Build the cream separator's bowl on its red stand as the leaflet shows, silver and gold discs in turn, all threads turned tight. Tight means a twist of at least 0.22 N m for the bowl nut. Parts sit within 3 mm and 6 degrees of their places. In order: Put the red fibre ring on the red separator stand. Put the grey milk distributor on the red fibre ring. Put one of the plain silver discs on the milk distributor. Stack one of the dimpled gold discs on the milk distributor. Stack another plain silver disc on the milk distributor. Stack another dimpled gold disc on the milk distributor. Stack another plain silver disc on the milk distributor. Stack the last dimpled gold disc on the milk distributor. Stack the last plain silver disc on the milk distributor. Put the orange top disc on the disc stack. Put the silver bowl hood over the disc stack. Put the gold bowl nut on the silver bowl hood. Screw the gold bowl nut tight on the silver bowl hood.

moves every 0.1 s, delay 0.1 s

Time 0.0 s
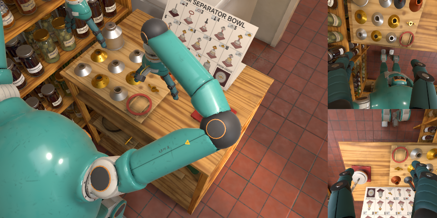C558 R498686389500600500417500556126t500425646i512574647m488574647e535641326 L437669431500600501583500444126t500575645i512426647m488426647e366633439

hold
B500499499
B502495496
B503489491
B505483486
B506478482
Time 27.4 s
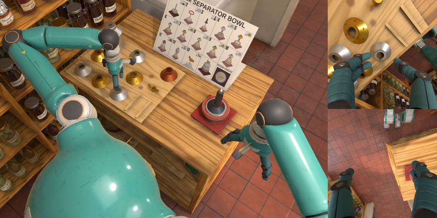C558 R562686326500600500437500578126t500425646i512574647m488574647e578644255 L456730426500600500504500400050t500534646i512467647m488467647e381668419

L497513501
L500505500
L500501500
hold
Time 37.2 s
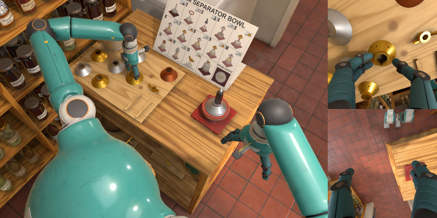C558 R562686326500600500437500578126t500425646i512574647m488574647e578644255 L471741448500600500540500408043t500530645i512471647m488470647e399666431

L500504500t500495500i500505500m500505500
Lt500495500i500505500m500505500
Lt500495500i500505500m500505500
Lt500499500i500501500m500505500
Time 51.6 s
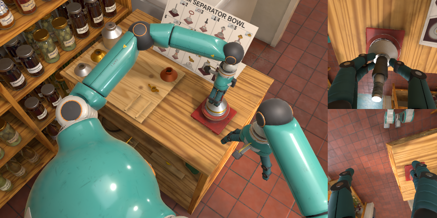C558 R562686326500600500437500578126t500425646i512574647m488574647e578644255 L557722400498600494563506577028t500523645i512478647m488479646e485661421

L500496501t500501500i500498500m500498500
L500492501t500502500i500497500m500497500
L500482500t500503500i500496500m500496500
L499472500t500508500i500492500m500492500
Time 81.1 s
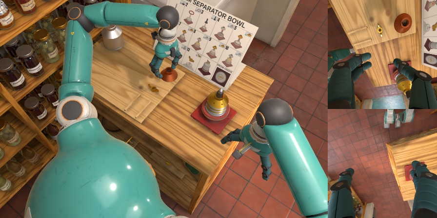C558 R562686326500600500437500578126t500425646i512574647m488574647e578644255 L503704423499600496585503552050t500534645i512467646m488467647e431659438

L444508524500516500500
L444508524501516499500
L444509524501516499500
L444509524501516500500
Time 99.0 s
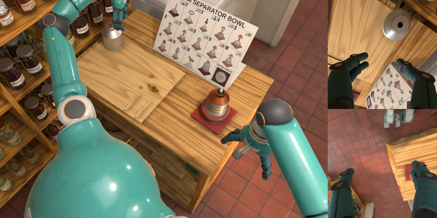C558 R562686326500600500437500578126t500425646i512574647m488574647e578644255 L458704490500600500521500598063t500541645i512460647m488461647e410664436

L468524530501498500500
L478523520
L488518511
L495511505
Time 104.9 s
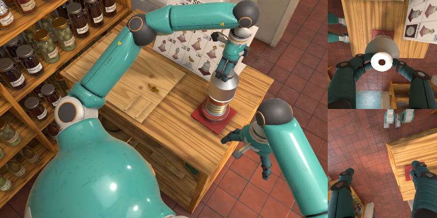C558 R562686326500600500437500578126t500425646i512574647m488574647e578644255 L557681400500600500563500578039t500529645i512472646m488473646e486645410

L499508500
L499518500
L499525501
L500528501
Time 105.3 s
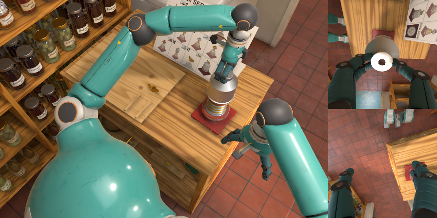C558 R562686326500600500437500578126t500425646i512574647m488574647e578644255 L557685400500600500563500578039t500529645i512472646m488473646e486646412

L500530500
L500529499
L500523500
L500517500
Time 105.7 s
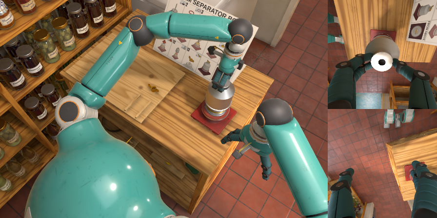C558 R562686326500600500437500578126t500425646i512574647m488574647e578644255 L557697400500600500563500578039t500529645i512472646m488473646e485651417

L499513500
L499511500
L500511500
L500510500
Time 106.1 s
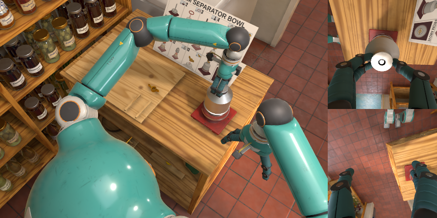C558 R562686326500600500437500578126t500425646i512574647m488574647e578644255 L557704400500600500563501578039t500529645i512472646m488473646e484654418

L500506500e501498499
Le500497499
L500498499501500500500
hold
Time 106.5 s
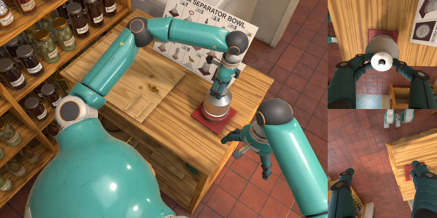C558 R562686326500600500437500578126t500425646i512574647m488574647e578644255 L557707400500600500563500578039t500529645i512472646m488473646e484655419

L500500500t500473490i500522493m500521493
Lt500491498i500508499m500507499
L500498500t500501500i500499500m500499500
Lt500502500i500498500m500498500
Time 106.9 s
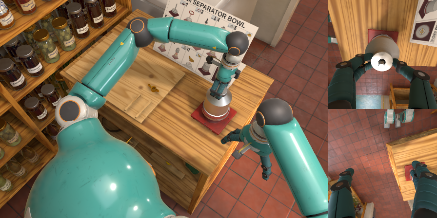C558 R562686326500600500437500578126t500425646i512574647m488574647e578644255 L557707400499600500563500578040t500529645i512472647m488472646e485655419

L500496500t500503500i500497500m500497500
L500496500t500503500i500496500m500496500
L499494500t500505500i500495500m500494500
L498486501m500495500
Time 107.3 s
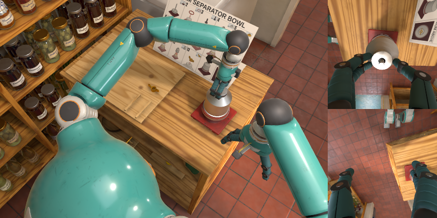C558 R562686326500600500437500578126t500425646i512574647m488574647e578644255 L557706400500600500563500578047t500532645i512468647m488469647e485654418

L493479504m500497500
L476485512
L458498522
L447511528
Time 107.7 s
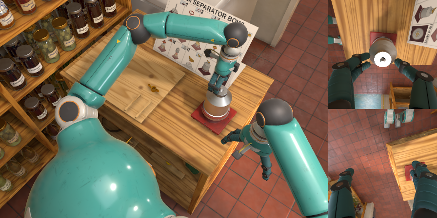C558 R562686326500600500437500578126t500425646i512574647m488574647e578644255 L552700402500600501563500578055t500536645i512465647m488465647e480651420

L445519528
L446523528
L447523528500499500500e443509521
L447525528e443510516
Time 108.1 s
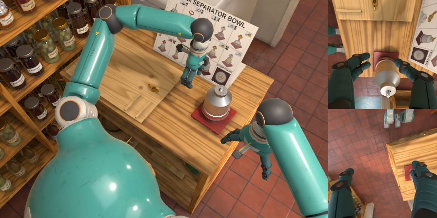C558 R562686326500600500437500578126t500425646i512574647m488574647e578644255 L529706414500600501563500578055t500536645i512465647m488465647e457654433

L447527527499499501500e444513512
L450532526499499501500e448513507
L454536524500499500500
L462542519
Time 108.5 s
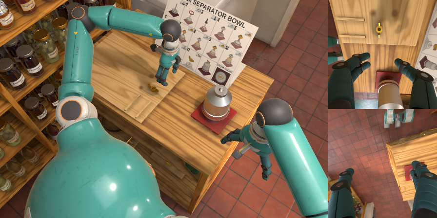C558 R562686326500600500437500578126t500425646i512574647m488574647e578644255 L506719425500600500562500579055t500536645i512465647m488465647e432659438

L472544514
L483537509
L492526505
L497514501
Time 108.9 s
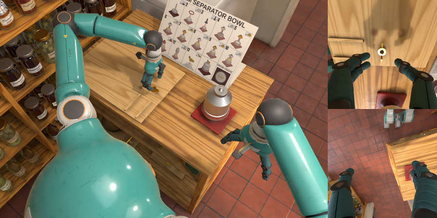C558 R562686326500600500437500578126t500425646i512574647m488574647e578644255 L494736432500600500561500579055t500536645i512465647m488465647e420665438

L499506500
hold
hold
hold
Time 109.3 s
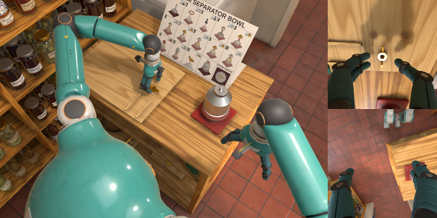C558 R562686326500600500437500578126t500425646i512574647m488574647e578644255 L493740432500600500561500579055t500536645i512465647m488465647e419666439

L501506500t500495500i500505500m500505500
L502512500500499500500
L501515500i500505500m500505500
L500514500t500495500i500505500m500505500
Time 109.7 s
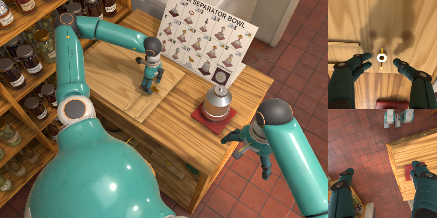C558 R562686326500600500437500578126t500425646i512574647m488574647e578644255 L493743432500600500561500579048t500533645i512468647m488468647e420667439

L500510500t500495500i500506500m500505500
L500505500i500506500m500505500
L500502500t500495500i500506500m500505500
Lt500496500i500506500m500505500
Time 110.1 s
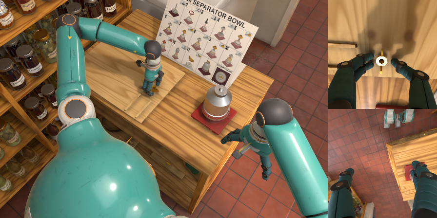C558 R562686326500600500437500578126t500425646i512574647m488574647e578644255 L493747432500600500561500580037t500528645i512474647m488474647e421668440

Lt500496500i500506500m500505500
Lt500496500i500506500m500505500
Lt500496500i500506500m500505500
Lt500496500i500506500m500505500
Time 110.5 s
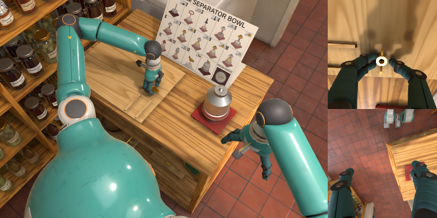C558 R562686326500600500437500578126t500425646i512574647m488574647e578644255 L493747432500600500561500580026t500523645i512481647m488479647e421668440

Lt500496501i500506500m500505500
Lt500496501i500506500m500505500
Lt500495500i500501500m500505500
Lt500500499m500506499
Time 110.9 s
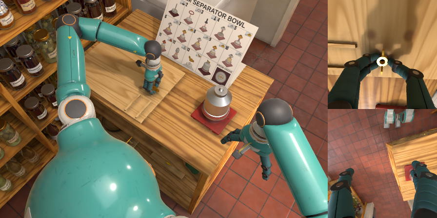C558 R562686326500600500437500578126t500425646i512574647m488574647e578644255 L493747432500600500561500580017t500519646i512486648m488484647e421668440

Lt500497499i500503499m500501500
L500498500t500491497i500509497m500505498
L500488500t500485495i500512496m500508497
L500474500m500509496
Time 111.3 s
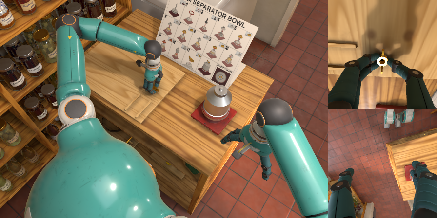C558 R562686326500600500437500578126t500425646i512574647m488574647e578644255 L493746432500600500561500580015t500518646i512486647m488486647e421668440

L502457499e495487496
L505445498t500487495i500512496m500510496e500483495
L513440494500501500500t500485494i500513495m500511496
L521442489t500484493i500514494m500512495
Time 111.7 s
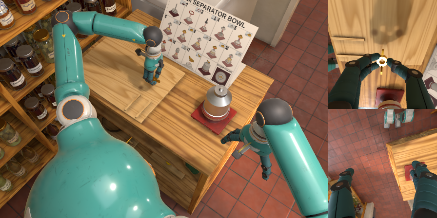C558 R562686326500600500437500578126t500425646i512574647m488574647e578644255 L495727431500600500561500580014t500517646i512487647m488486647e420663438

L533450482500501501500t500483493
L543461477500501501500
L551471474500501500500e556483493
L555479472e558484488
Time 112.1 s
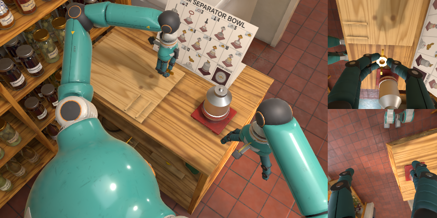C558 R562686326500600500437501578126t500425646i512574647m488574647e578644255 L510707423500600500562500579013t500517646i512487647m488486646e434657437

L556482471500501500500e559488484
L556483471e558490479
L556482471
L554483472
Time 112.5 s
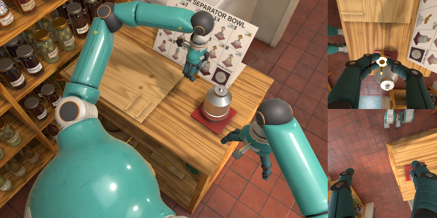C558 R562686326500600500437501578126t500425646i512574647m488574647e578644255 L534699412499600500563500578013t500517646i512487647m488486646e459651431

L548487475500501499500
L540493479
L527501486
L516507492
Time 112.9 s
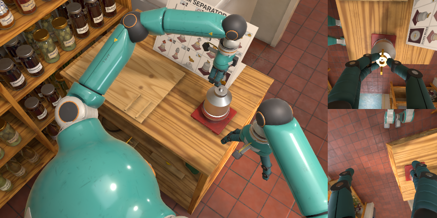C558 R562686326500600500437500578126t500425646i512574647m488574647e578644255 L554694402499600500563500577013t500517646i512487647m488486646e481649419

L508507497
L504503499
hold
hold
